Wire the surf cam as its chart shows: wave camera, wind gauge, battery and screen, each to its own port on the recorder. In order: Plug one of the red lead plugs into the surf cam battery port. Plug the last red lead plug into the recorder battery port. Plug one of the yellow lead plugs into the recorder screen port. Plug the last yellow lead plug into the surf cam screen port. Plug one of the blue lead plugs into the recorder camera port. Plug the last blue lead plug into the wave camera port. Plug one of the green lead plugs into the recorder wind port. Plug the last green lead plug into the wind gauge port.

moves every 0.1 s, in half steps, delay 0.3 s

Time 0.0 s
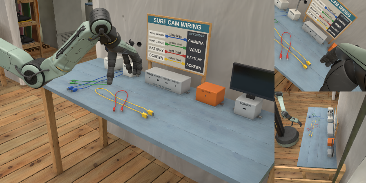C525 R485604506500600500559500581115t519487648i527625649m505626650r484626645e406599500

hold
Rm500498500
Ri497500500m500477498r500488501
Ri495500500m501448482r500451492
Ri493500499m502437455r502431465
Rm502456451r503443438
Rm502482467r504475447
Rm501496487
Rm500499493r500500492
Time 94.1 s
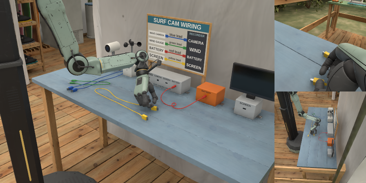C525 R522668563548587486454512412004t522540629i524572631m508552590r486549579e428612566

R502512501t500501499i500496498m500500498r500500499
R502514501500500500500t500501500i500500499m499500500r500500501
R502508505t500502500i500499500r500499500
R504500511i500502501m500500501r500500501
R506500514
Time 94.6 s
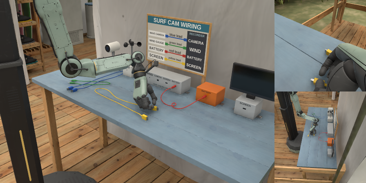C525 R522670562553585495459521411001t522540628i524569630m508552589r486549579e421614562

R507498517
R507496517
R508496515
R505504516
R505510518
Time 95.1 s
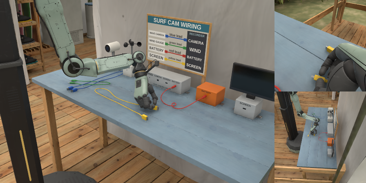C525 R523670566553585495459521411001t522542628i525571631m508552590r486549580e423613563

R505510513504500500500
R505504507508500497500
R503504504
hold
Ri499501501
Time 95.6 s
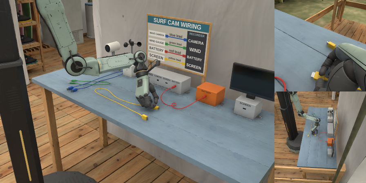C525 R525672570553585497459523412000t522542628i525570630m508552590r486549580e426613565

Rt500501500i499500501
Rt500505500i500496501
hold
Rt500504500i500496501
Rt500503500i500496501
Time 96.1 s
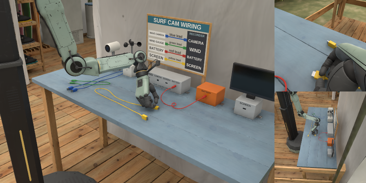C525 R525672570554584498459524412000t522542628i524569630m508552590r486549580e426613565

Rt500503500
Rt500499500i500500501
Rt500502499i500498499m500500498r500500498
Rm500500496r500500496
Rt501505498i501497498
Rt500503499i500498499m500500496r500500496
Rm500500497
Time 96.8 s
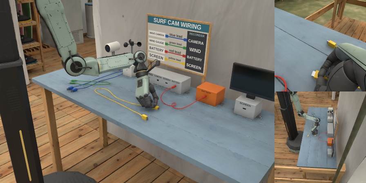C525 R525672570554584498459524412000t522547629i525563631m508552589r486549580e426613565

Rm500500497r500501497
Rt500501499i500499500
R499500497497500501500
R496500494495500502500
R497500492488500505500t501502499
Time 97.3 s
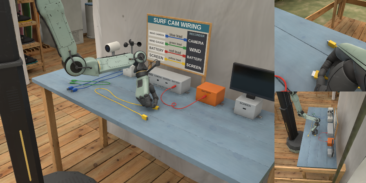C525 R525672570554584498459524412000t522548629i525563630m508552583r486549573e426613565

R498500495482500509500
R501502498473500513500
R501504503467500517500
R502502505465500516500t501504498i501498498r500500501
R502500505469500513500t501508496i502494496r500500499
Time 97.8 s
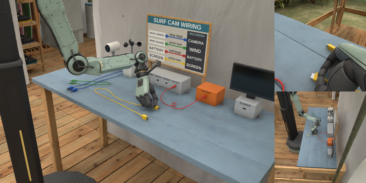C525 R524672568549586489458512410000t522547629i525563631m508552582r486550573e428612566

R501500503480500508500t501511495i502490494m500501497r500501498
Rm500500496r500501497
Rr500501497
Rm500501497r500501497
Rt501509495
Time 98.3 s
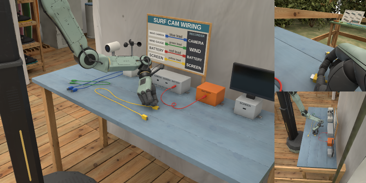C525 R524672568539586466459484410000t523549628i527562630m508553580r486550572e439607575

Rt501507496i500493496m500500498r500501498
R498500495t500503497i499497497m500499502r500499501
R496500491t500495499i499505499m500499508r500497507
R496500491t500491501i499511501m500499511r500498507
R497500492503500499500t500491502i499510502m500499509r500499507
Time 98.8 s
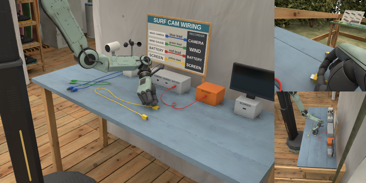C525 R524672568540586467458484410000t523549628i527563630m508553576r486552568e439607575

R497502492517500493500m500500505r500499506
R497504492529500486500t499496501i499501500
R496504494532500485500r500500502
R497506496529500486500
R499506497529500487500t499499502
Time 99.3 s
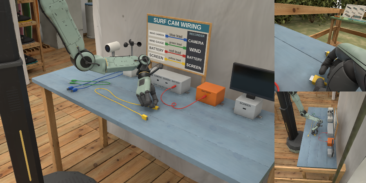C525 R523672566543587474458494409003t523541628i525573631m508552589r486548579e435609572

R499506497526500488500t499501502i500499500
R499504497515500492500
hold
hold
R502504501t499498501i499502500
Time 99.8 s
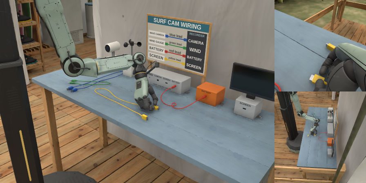C525 R523673566554584497459523412004t522540629i524573631m508552589r486548580e424613564

R503506504496500503500
R503506508490500506500t499493501i499505500
R501508507485500508500t499490502i500505500
R501508507480500508500t499490501
R500510504479500510500t498493501
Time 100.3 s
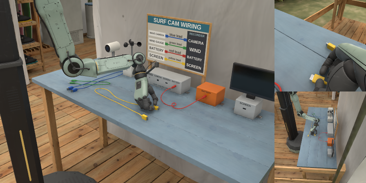C525 R523673567553585497459522412004t523540628i524574631m508552589r486548580e423613563

R504508502479500510500t499498500
R503504504482500509500t500502500
Rt501504500
R500500500497500501500t501503499
hold
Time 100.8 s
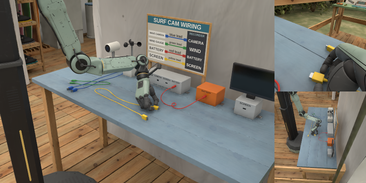C525 R523675567546587482458503409017t522530629i524579631m508552589r486548580e430611568

Rt500503500i500496500
Rt500504500i500495500
Ri500495500
Rt500503500i501495500
Rt500499499i500498499
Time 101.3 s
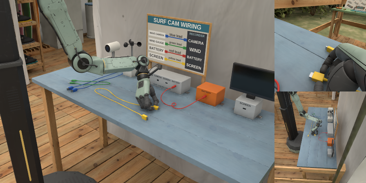C525 R523675567545587479458500409011t522534629i524577631m508552589r486548580e432610570

Rt500503498i501495497m500500498r500500498
Rt501508496i502492495m500500496r500500496
Rt501510496i502491495
Rt501510496i502490495m500500496r500500496
Rm500500496r500500497
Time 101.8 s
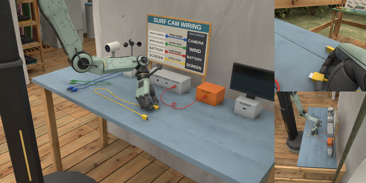C525 R523675567545587479458500409007t522536628i524572630m508552588r486548578e432610570

Ri501489495m500500496r500500497
Rm500500496r500501497
hold
Rm500500496r500501497
R500494500
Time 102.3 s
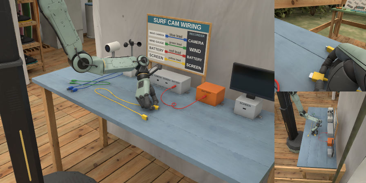C525 R523675567545587479458500409006t522537628i524572630m508552581r486549573e432610570

R500484500m500501498r500501498
R498472504500498500500
R500460509499492497500m500502499r500502498
R502458519496482494500
R504466533496470491500
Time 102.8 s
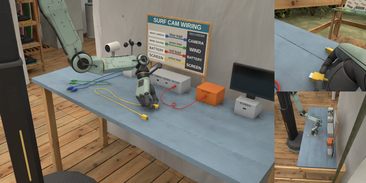C525 R523672567545587479458500409006t522537628i524572631m508553577r486550569e432611570

R503474544495460487500
R505478552496454485500
R505482552499452484500
R507484553501450485500
R507488553501450489500
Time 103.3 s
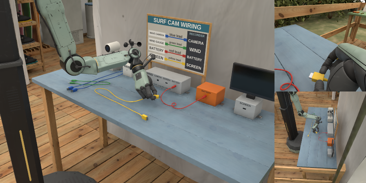C525 R524663576556582490483500401007t522537628i524572631m508554576r486552567e423613567

R510494552500450496500
R512502553498450504500
R512510553496450509500
R514512554495450511500
R515512555494450513500
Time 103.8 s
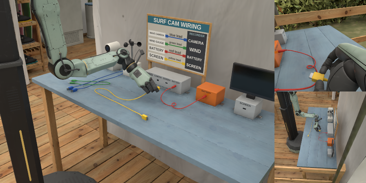C525 R527659592560578518530499405007t522537628i524572631m508554576r486552567e411615560

R518512554493456510500
R523512552495466506500
R529512550497478505500
R532512543498488504500
R527510531
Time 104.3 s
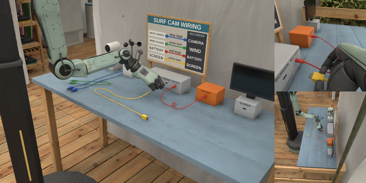C525 R530663608540585534568498426007t522537628i524572631m508554576r486552567e412615560

R517504520
R509500509
hold
R500500500
hold
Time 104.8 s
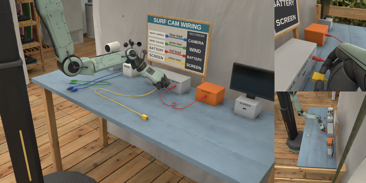C525 R537665617535586536573498432007t522537628i524572631m508554576r486552567e420614566

hold
R504500504503502499500
R509502509505502498500
R508502511
R509500509502500501500
R507498508
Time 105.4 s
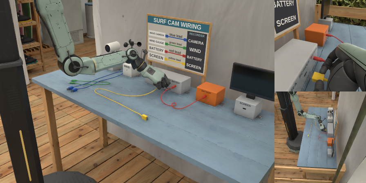C525 R538665618536585537573499431007t522537628i524572631m508554576r486552567e421614566

R505500507
R504500506
R505498507
hold
hold
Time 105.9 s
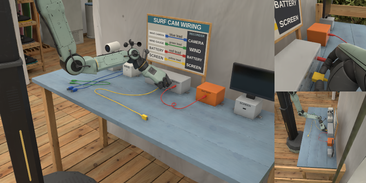C525 R539666620536585538573500431007t522537628i524572631m508554576r486552567e423613568

hold
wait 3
R504498506t503511496i503487493
R504498509t503514495i503484492
R505498512t503515494i503484491
R507500513i503483491
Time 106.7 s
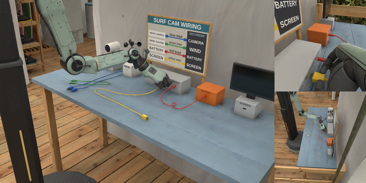C525 R540666620536585538573500431007t522538628i524572630m508554576r486552567e424613568

R508500515
R508498515
R510498516
R509498518
hold
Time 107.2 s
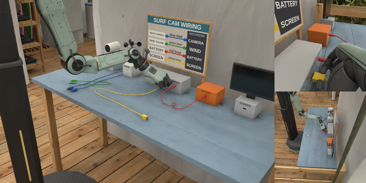C525 R540665621536585538572500431007t522538628i524572630m508554576r486552567e425613569

hold
hold
hold
R505500512
hold
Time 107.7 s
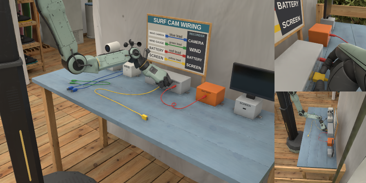C525 R541665622536585538572500431007t522538628i524573631m508554576r486552567e425612570

hold
R507500513
hold
R510498512
R509498513
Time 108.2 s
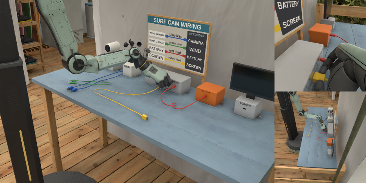C525 R541665622536585538572500431007t522538628i524573631m508554576r486552567e425612570

hold
hold
R504500506
R501500503
R498500499
R498500499
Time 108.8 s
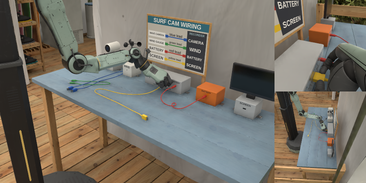C525 R541665622536585538572500431007t521538628i524573631m508554576r486552567e426612570

R498500499
R498500499
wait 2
Rt502508497i502491495
Rt499500500i500499500
Rt500499500i500501500
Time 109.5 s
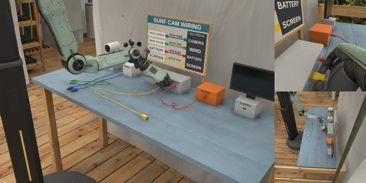C525 R541665622536585539573500431007t522538628i524572631m508554576r486552567e425612569

hold
Rt500499500i500501500
Rt500498500
Rt500494500i499505499m500500501r500500501
Ri499507499m500499506r500498505
Rt500498500i499505499m500500507r500499506
Rt500502500i500501500m500500507r500499506
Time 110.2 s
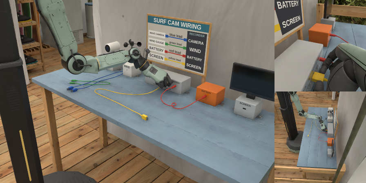C525 R541666622536585538573500431011t522535628i524575631m508554576r486552567e425612569

Ri500499500m500500506r500499506
Rm500499505r500498505
Rm500499504r500498504
hold
hold
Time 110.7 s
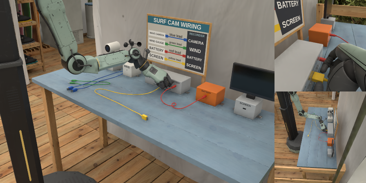C525 R541666622536585538573500431015t522533628i523580630m508554586r487550576e425612569

R496496496t500502500i500497500m500500501r500500501
R488492488t500504500i500495500
R476486472500502500500
R465480458501506498500t500503500i501495500
R456482445505516498500i501495500
R452486436511530496500t500502500
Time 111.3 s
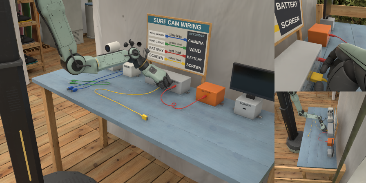C525 R540665620536585538573500431011t522535628i523577630m508553589r487548580e423613568

R452492427514546494500t500502500
R451496424515558492500t500503500
R452498422514562489500t499500500
R452500422512564488500t500501499i500497499m500500499r500500499
R453502423512566490500t500501500i499500500m499500500r500501500
